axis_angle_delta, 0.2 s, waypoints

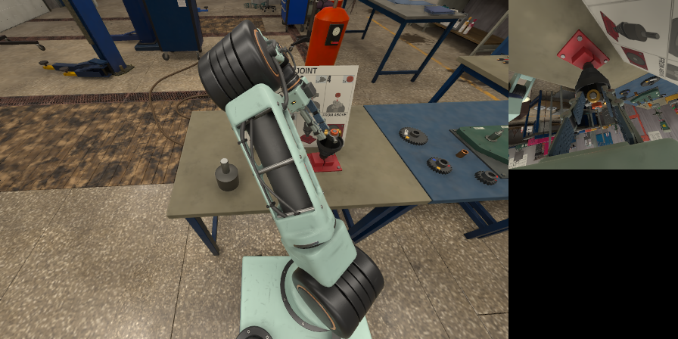R 500 -106 161, -30 -64 -70, 90 -44 1, 41. Base. Head 0 53. Camera -5 135 589, 61 0 -79, 0 -100 0

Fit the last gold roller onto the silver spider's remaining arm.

position: 0.4 1.0 0.7
